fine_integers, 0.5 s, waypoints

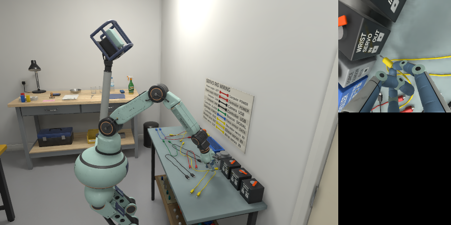R 573 -243 51, 43 2 -90, -90 0 -43, 13, tips 0 29 102, 8 0 143, -8 -1 143. Base. Camera 4 -1278 795, 24 92 -32, 97 -25 3
57325,-24342,5058,-19727,19601,-4357,1346,0,2857,10248,780,-42,14260,-778,-68,14264,0,0,0

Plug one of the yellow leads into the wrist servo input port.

58511,-24349,4449,-19720,19416,-4483,1151,0,2847,10174,-598,-211,13479,594,-134,13553,22,2,-5
